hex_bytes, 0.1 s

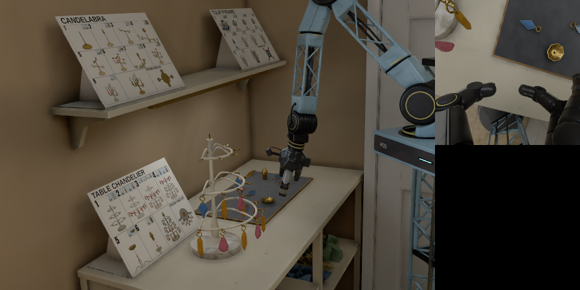R 216 661 1768, -24 96 11, 27 -4 96, 42, tips 0 -33 158, 30 125 157, 0 32 160, -30 125 157. Base. Camera 788, -1 26 97, 100 5 0

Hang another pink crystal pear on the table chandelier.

82594E8567F47AF821B98800800800800800800800800800800800800800800800
